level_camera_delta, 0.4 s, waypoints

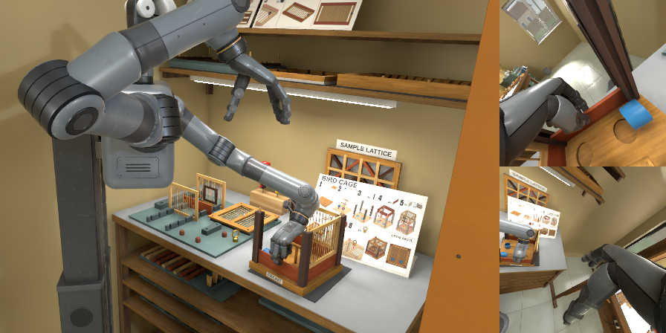R 21 147 875, 0 100 0, 98 0 21, 96, tips 17 -13 122, 29 106 123, 6 107 125, -18 107 121. L 136 678 1198, -4 100 -4, 69 5 72, 1, tips 17 -38 123, 24 -56 124, 6 -56 124, -13 -35 62. Camera 1588, 2 29 96, 100 -6 0

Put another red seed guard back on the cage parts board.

R500500500t500500500i500500500m500500500r500500500 L500348501500500500499t506471486i499515493m500516492r500500500
